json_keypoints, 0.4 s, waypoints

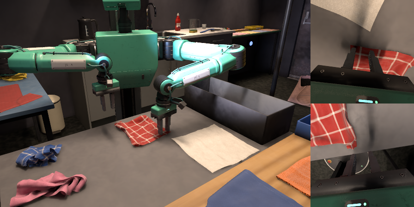R 377 -135 104, -1 1 -100, 35 -94 -1, 30. L 507 94 22, 1 -1 -100, 48 -88 1, 33. Base. Camera 1364 -139 534, -90 20 -40, 23 97 -2
{"right": {"points": [378.3, -135.8, 223.9, 368.0, -111.8, 104.2, 385.4, -158.5, 103.7]}, "left": {"points": [506.1, 94.6, 142.1, 519.6, 70.4, 22.4, 494.3, 116.8, 21.8]}, "base": [0.0, 0.0, 0.000]}

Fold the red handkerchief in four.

{"right": {"points": [377.6, -137.1, 224.5, 367.1, -112.2, 105.0, 384.5, -158.9, 104.1]}, "left": {"points": [506.2, 94.6, 132.1, 519.6, 70.4, 12.4, 494.3, 116.8, 11.8]}, "base": [-0.1, -0.5, 0.001]}
